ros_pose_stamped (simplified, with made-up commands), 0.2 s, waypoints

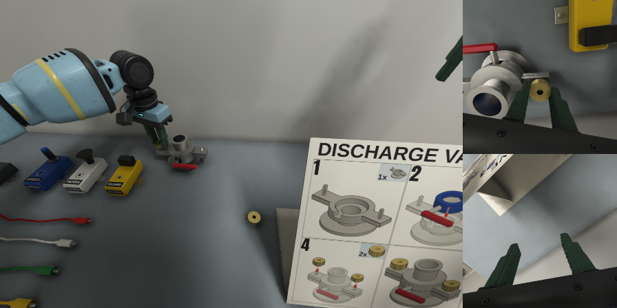R 537 -366 316, 0 0 -100, 44 90 0, 60. L 632 246 76, 2 -2 -100, 36 93 -1, 29. Base. Camera 219 5 423, 73 4 -69, 6 -100 0
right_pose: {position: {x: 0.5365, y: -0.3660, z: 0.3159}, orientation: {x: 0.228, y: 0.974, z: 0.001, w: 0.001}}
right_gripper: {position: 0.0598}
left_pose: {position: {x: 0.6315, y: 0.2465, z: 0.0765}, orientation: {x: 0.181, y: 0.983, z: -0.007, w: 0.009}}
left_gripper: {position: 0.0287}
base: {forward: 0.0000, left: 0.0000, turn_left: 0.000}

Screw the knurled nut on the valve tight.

right_pose: {position: {x: 0.5364, y: -0.3660, z: 0.3158}, orientation: {x: 0.228, y: 0.974, z: 0.000, w: 0.001}}
left_pose: {position: {x: 0.6306, y: 0.2473, z: 0.0755}, orientation: {x: 0.394, y: 0.919, z: -0.004, w: 0.006}}
left_gripper: {position: 0.0184}
